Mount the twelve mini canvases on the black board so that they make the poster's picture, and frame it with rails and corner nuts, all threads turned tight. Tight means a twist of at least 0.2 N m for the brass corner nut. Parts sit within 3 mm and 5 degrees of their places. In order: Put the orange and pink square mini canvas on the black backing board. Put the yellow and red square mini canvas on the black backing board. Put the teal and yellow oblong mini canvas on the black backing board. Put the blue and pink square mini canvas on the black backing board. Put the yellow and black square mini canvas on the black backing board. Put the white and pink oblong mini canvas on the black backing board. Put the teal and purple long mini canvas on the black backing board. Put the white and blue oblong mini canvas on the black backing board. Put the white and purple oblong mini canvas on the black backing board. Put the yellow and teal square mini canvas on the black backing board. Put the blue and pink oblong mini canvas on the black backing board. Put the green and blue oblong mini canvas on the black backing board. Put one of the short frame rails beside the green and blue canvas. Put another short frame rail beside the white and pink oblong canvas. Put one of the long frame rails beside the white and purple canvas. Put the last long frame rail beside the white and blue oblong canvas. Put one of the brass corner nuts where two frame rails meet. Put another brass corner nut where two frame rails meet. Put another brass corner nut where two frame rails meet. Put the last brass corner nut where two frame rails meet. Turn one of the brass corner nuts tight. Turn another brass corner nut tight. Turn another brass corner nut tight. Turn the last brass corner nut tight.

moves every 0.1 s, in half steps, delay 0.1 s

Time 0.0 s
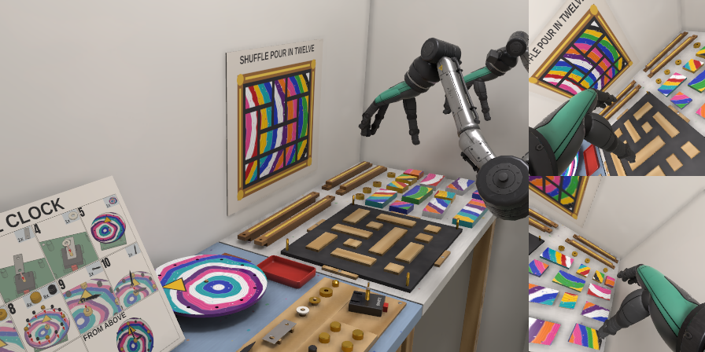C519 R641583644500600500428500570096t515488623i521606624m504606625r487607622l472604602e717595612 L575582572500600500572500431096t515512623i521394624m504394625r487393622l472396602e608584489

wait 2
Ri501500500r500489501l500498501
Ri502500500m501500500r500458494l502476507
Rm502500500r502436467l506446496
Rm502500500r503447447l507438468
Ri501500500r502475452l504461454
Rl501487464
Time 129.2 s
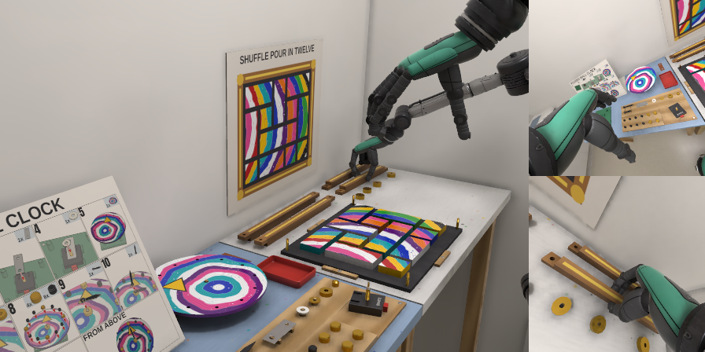C519 R577636670500600500419500559016t515532624i524563625m506563625r490540562l479540556e666551620 L554547446500600500596500472096t515512623i521394624m504394625r487393622l472396602e611546376

R508424450500470500500r500500497l500500498
R514438419498450500500
R520466395498434500500r500501497l500501498
R522490379498424500500
R522500375498422500500
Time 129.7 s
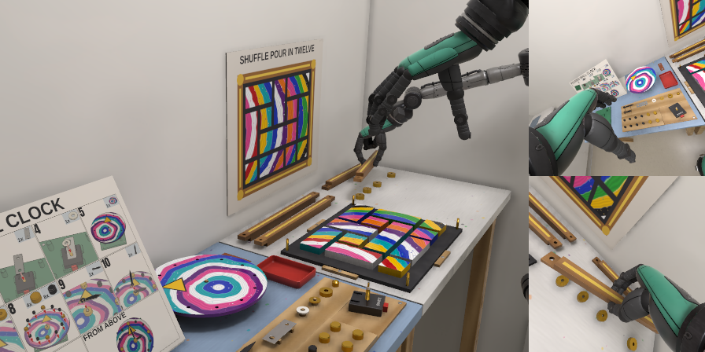C519 R580622652500600501403500525016t515531624i523563625m507563625r490541558l479540553e681547621 L554547445500600500596500472096t515512623i521394624m504394625r487393622l472396602e611546376

R522500375498422500500r500501498l500501498
R522500375498422500500
R522498373498422500500
R522498373498422500500r499502499
R524500375498422500500
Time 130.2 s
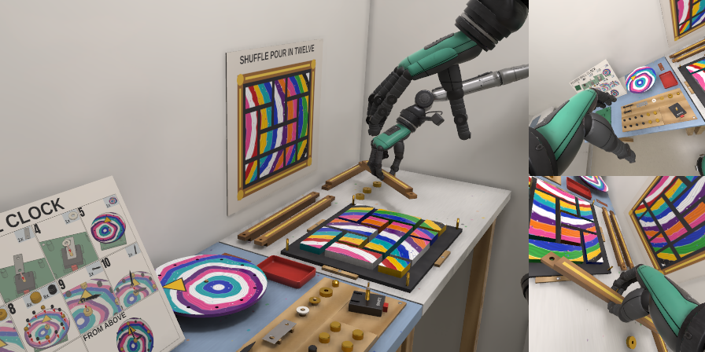C519 R586622621500600501409500458016t515531624i523563625m507563625r490542556l478542551e685547621 L554547445500600500596500472096t515512623i521394624m504394625r487393622l472396602e611546376

R522500377498422500500
R518510395498434500500e469498506
R514526429498456498500e468504501
R507528462498476498500e476504502
R505522484
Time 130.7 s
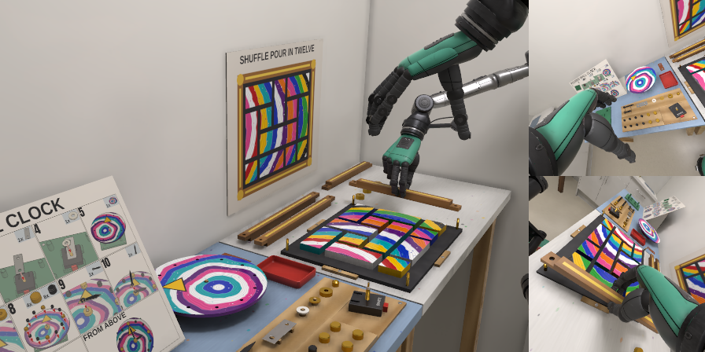C519 R590625597499600501443501418016t515531624i523563625m507563625r490543556l478542551e679548621 L554547445500600500596500472096t515512623i521394624m504394625r487393622l472396602e612546376

hold
hold
hold
hold
R500504498500500504500
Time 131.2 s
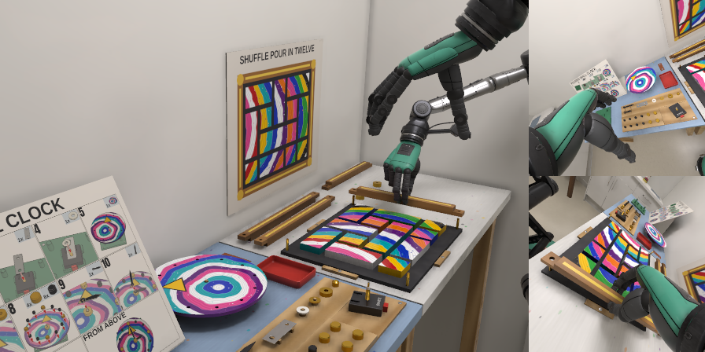C519 R591627596500600501445500416016t515531624i523563625m507563625r490543556l478542551e678548621 L554547445500600500596500472096t515512623i521394624m504394625r487393622l472396602e611546376

R502508500498498506500
R502508500
R500502502500500502500
R500502500
R500506500
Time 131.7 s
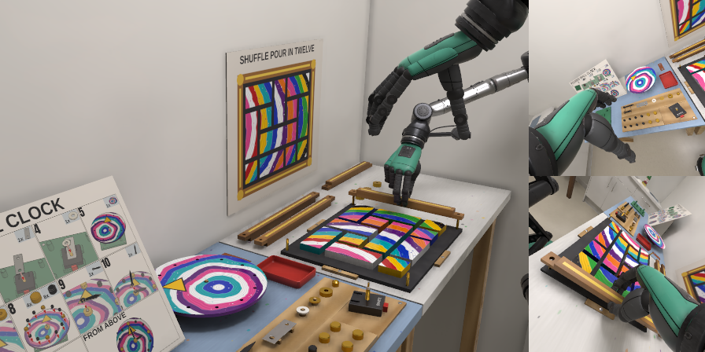C519 R591628596497600500446498416016t515531624i523563625m507563625r490543556l478542551e679548621 L554547445500600500596500472096t515512623i521394624m504394625r487393622l472396602e611546376

R500508498
R500506498
R502506500
hold
R500502500
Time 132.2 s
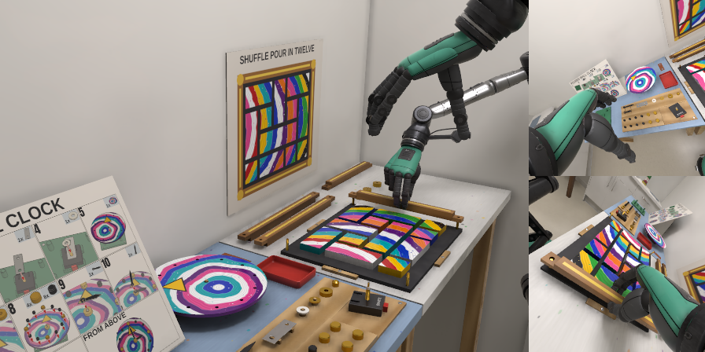C519 R591630596497600500446498416016t515531624i523563625m507563625r490543556l478542551e678548621 L554547445500600500596500472096t515512623i521394624m504394625r487393622l472396602e611546376

Rt501521493i499489497
hold
hold
R500500498
R500502498498500500500
R500506498
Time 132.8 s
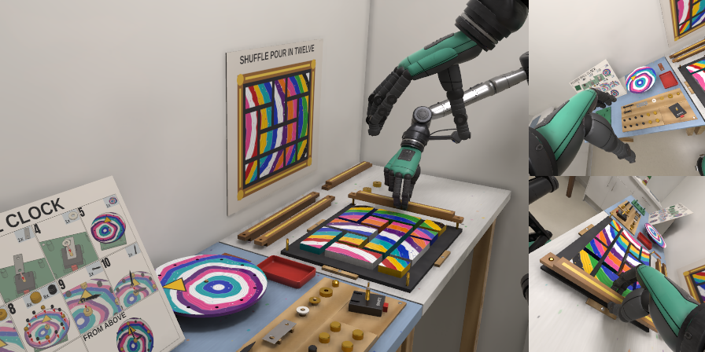C519 R591631595497600500446498416016t515531624i524563626m507563625r490543556l478542551e678549621 L554547445500600500596500472096t515512623i521394624m504394625r487393622l472396602e611546376

R500510500
R500512500
R500512500
R502508500
R502504502
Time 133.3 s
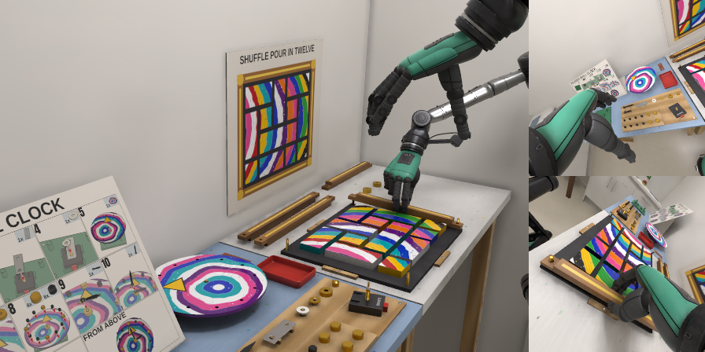C519 R590633595497600499446497416016t515531624i524563626m507563625r490543556l478542551e677549621 L554547445500600500596500472096t515512623i521394624m504394625r487393622l472396602e611546376

hold
hold
hold
Rt501516495i499492498m499492497
Rt500506499i500497499m500497499
